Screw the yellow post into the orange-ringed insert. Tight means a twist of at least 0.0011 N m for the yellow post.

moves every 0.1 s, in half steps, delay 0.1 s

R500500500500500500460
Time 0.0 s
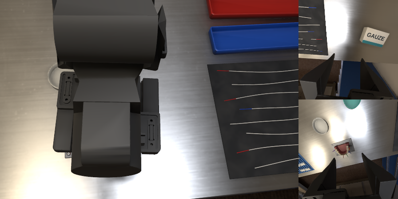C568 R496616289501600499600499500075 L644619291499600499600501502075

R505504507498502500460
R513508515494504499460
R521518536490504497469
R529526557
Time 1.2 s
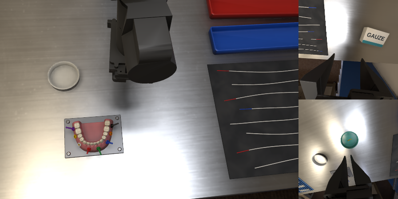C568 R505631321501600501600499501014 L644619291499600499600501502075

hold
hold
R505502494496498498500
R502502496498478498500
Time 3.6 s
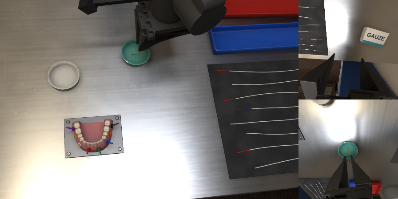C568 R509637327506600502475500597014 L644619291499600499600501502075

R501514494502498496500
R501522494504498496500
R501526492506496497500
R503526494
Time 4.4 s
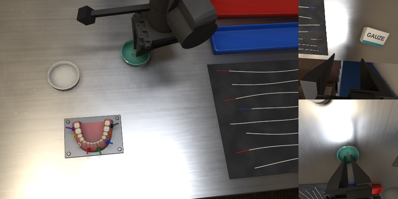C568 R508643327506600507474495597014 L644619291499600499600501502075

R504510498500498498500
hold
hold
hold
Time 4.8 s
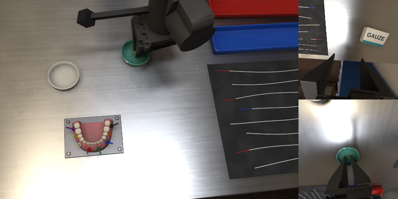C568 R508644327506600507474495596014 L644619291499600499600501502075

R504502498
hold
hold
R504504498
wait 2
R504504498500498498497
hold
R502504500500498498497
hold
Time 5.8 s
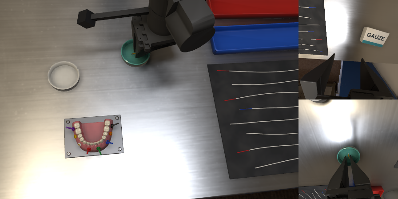C568 R508644327506600507474495596006 L644619291499600499600501502075

R502504500500498498497
hold
R504504502
hold
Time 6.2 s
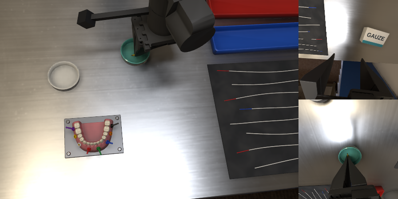C568 R508644327506600506474495596001 L644619291499600499600501502075

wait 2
R503488506504500496497
R503472508509500495500
R506456497510504485500
R510446479510510477500
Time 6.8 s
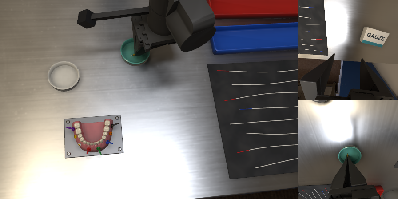C568 R508642326507600507474495597001 L644619291499600499600501502075

R512448455509516467500
R519450432506522458500
R519458411503526452500
R520466395499528448500
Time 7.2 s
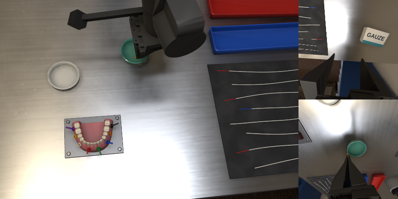C568 R509634317521597506485497599001 L644619291499600499600501502075

R519472383493530445500
R516478375489532445500
R512484373483532446500
R508490376481530450500
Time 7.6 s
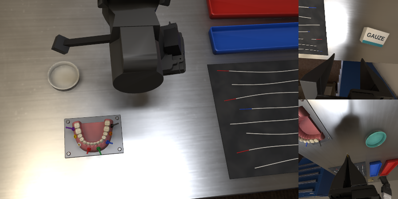C568 R508630300543590498502501600001 L644619291499600499600501502075

R501498390480526454500
R493504405482522462500
R487514430487516471500
R484520456
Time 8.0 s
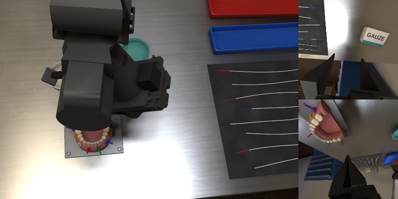C568 R506631286559580485517506598001 L644619291499600499600501502075

R490518475493506487500
hold
hold
hold
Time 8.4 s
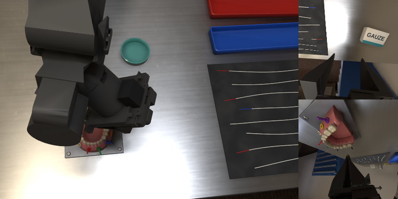C568 R504634282562576481521507598001 L644619291499600499600501502075

R497506494496498498500
R490510495494498497500
R486514497
R486514499496498498500
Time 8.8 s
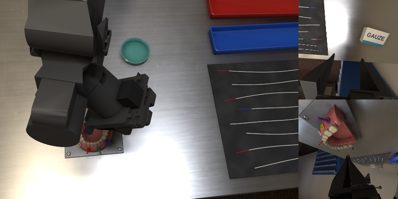C568 R503634282563575480521508597001 L644619291499600499600501502075

R488512497
R490510497
R492508497
R496506498
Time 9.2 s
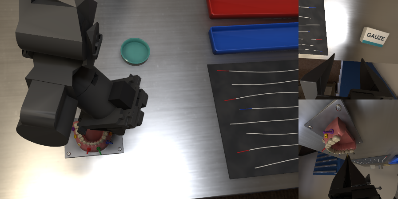C568 R501636282563575480522508597001 L644619291499600499600501502075

hold
R502504498498498498500
hold
hold
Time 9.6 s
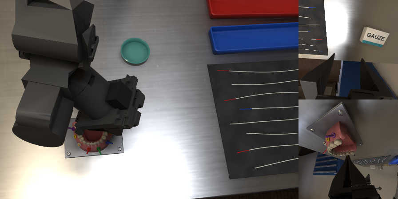C568 R500637282563575480521508597001 L644619291499600499600501502075

R494502497496500502500
R490504497496500504500
R488506499
R488508497498500504500
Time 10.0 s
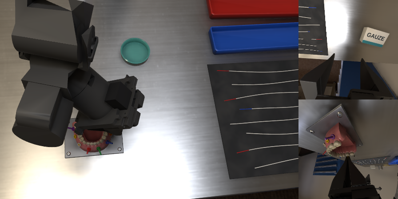C568 R500637283563575480522508597001 L644619291499600499600501502075

R490506497
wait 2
R496500498500500504500
R500494498500502504500
R502490498502502504500
R504488498
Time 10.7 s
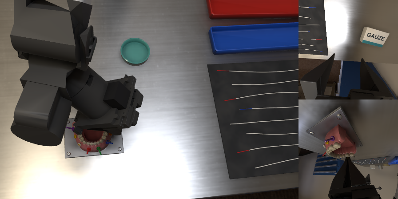C568 R500637283563575480522508597001 L644619291499600499600501502075

hold
R504494502
R500500504502500502500
R496504504
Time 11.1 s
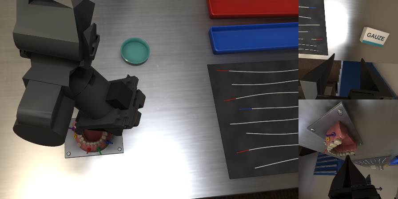C568 R501636282562576479522509597001 L644619291499600499600501502075

R494506503
R494506503
R496506504500498500500
hold
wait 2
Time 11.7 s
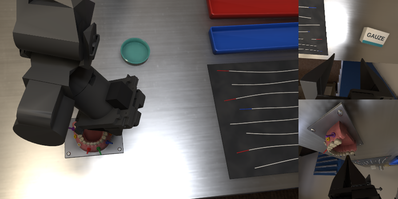C568 R500637282562576479522509597001 L644619291499600499600501502075

hold
R500506504500498496500
R498508504
R498508504
hold
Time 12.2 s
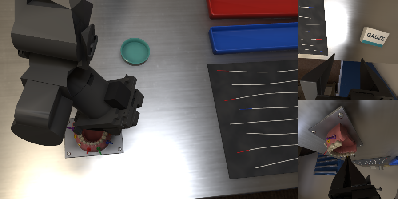C568 R499637282562575479522508597001 L644619291499600499600501502075

hold
R500504502500498500511
hold
hold
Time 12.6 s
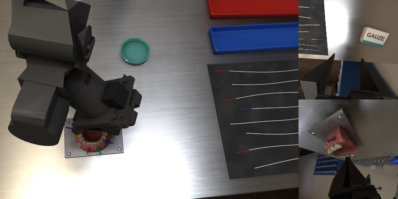C568 R499637282563575479522508597012 L644619291499600499600501502075

hold
R495504510508500505500
R488506525523504516500
R476502538539504532500
R467494547557506554500
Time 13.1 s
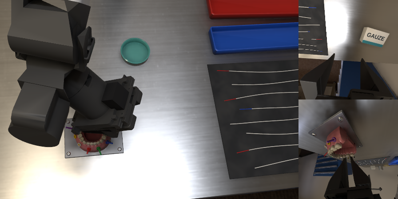C568 R499637283560578483521505598012 L644619291499600499600501502075

R463484549567504575500
R461472544571500595500
R462464534565496613500
R468458519552492626500
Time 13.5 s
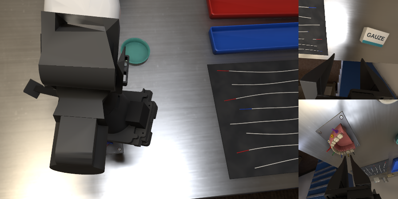C568 R498634283530595505520489597012 L644619291499600499600501502075

R477460508533486632500
R486470499513478632500
R490480497502472623500
R490490499497468612500
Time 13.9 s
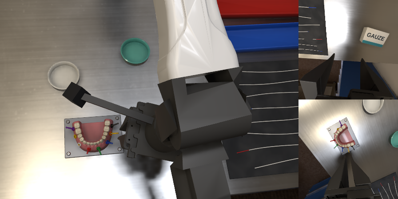C568 R501633282473595517514487598012 L644619291499600499600501502075

R490498499497470592500
R492504501499476568500
R492504501499484546500
R492500501499492528500
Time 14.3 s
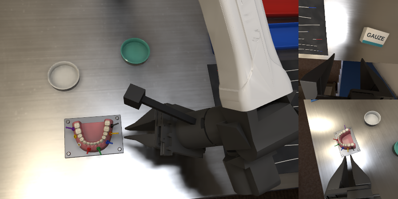C568 R502635282439578511504489599012 L644619291499600499600501502075

hold
hold
hold
R488498501495506510500
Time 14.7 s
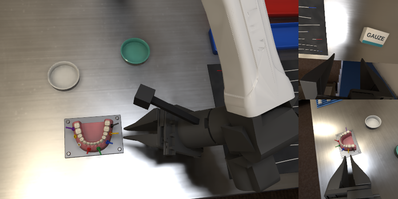C568 R502635282434575510503490599012 L644619291499600499600501502075

R480500500491512511500
R478504496491510509500
R478506494491506505500
R482508494
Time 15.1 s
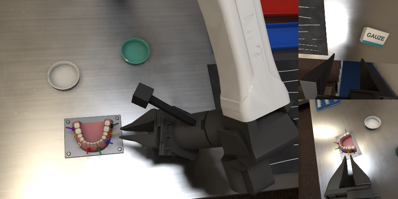C568 R499635282432573511508492599012 L644619291499600499600501502075

R486510495
R488508495496498500500
hold
R494500495498498500500
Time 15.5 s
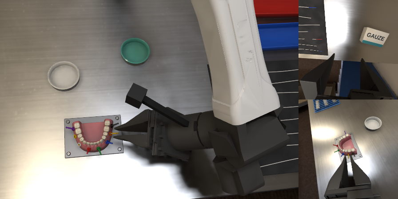C568 R497637283432573511508493599012 L644619291499600499600501502075

R497498494
hold
hold
R499496494498498500488
hold
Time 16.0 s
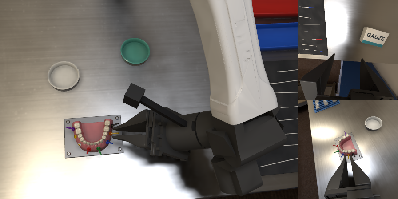C568 R497637283432573511508493599011 L644619291499600499600501502075

hold
hold
R500500496484512502500
R504504500460538502500
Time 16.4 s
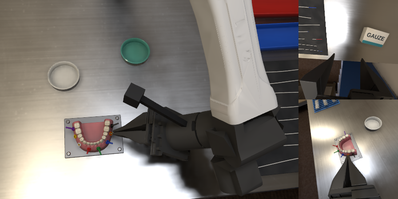C568 R497637283433573511509493599001 L644619291499600499600501502075

R504504502429566507500
R502500500398588512500
R500498500377600520500
R498498502370608531500
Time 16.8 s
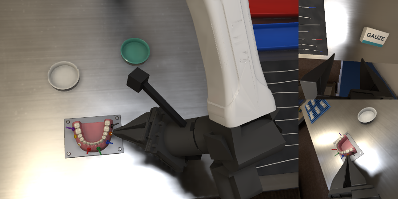C568 R497637283433574507538526589001 L644619291499600499600501502075

R500498502364612535500
R498500498360612533500
R498500496356608530500
R499500494357602524500
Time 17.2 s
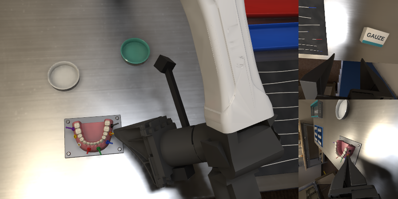C568 R497637283425566500563571531001 L644619291499600499600501502075

R499500494369588519500
R500498496390570513500
R500496496421550510500
hold
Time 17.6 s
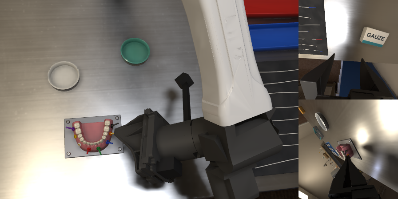C568 R497637283419559496557576469001 L644619291499600499600501502075

hold
hold
R498496496488504503510
hold
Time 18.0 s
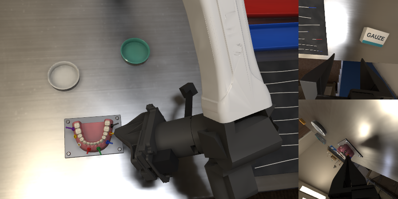C568 R497637283418557496553573457003 L644619291499600499600501502075

hold
hold
R500492496506494501500
R504486498526484499500
R506484501557464496500
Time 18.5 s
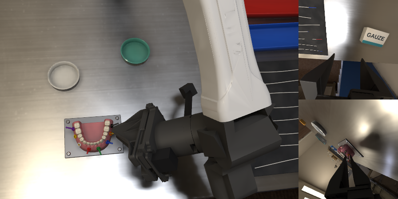C568 R497637283418557495553573457011 L644619291499600499600501502075

R510486505596440489500
R509494507624420482500
R508502501637404477500
R504506496641394474500
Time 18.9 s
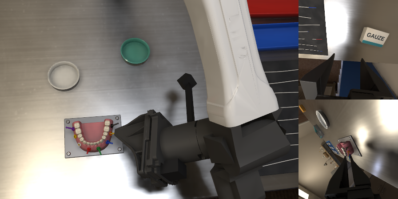C568 R499635282421561497562579497011 L644619291499600499600501502075

R505506494640386467500
R505506492636384465500
R503504494636384467500
R500502496627392472500
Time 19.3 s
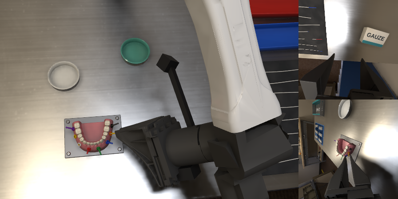C568 R499635283428570502556555562011 L644619291499600499600501502075

R497504494612400481500
R494506497588420488500
R490508501557448492500
R490508503
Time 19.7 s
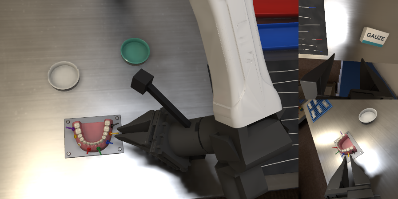C568 R498636283433573510517502599011 L644619291499600499600501502075

hold
R498506498505494494500
hold
hold
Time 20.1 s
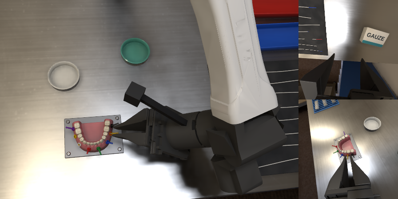C568 R497637283432573512509492599011 L644619291499600499600501502075

R504506498472526499488
R506508501443552502500
R504502500411578509500
R500498500386596517500
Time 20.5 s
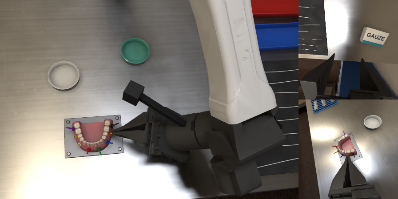C568 R497637283434574510518503598001 L644619291499600499600501502075

R498496502371606526500
R498496502366612535500
R498496498362614535500
R499496494356612532500
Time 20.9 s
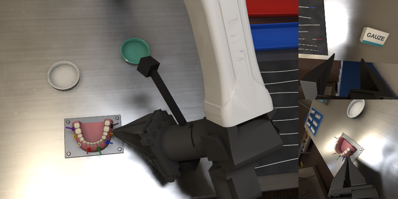C568 R497637283430571503555552565001 L644619291499600499600501502075

R499496494355606528500
R497496492359596524500
R499494494380578518500
R498494496404558513500
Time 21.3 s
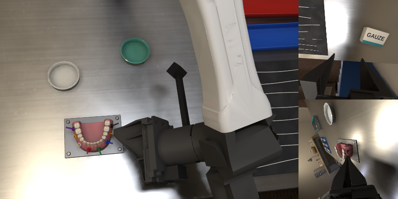C568 R497637283421561497561579493001 L644619291499600499600501502075

R498492496435538510500
hold
R496492496
hold
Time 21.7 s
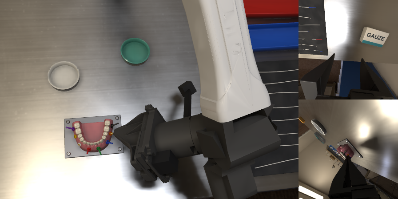C568 R497637283418558495554573458001 L644619291499600499600501502075

R496492498496500504511
R502490500518488500500
R508486505545474496500
R512486505579450492500
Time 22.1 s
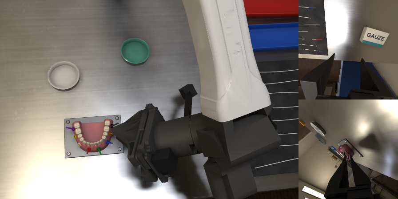C568 R497637283418557495554573457012 L644619291499600499600501502075

R511490507612428485500
R510498503631410481500
R506502497639398477500
R505506494639388471500
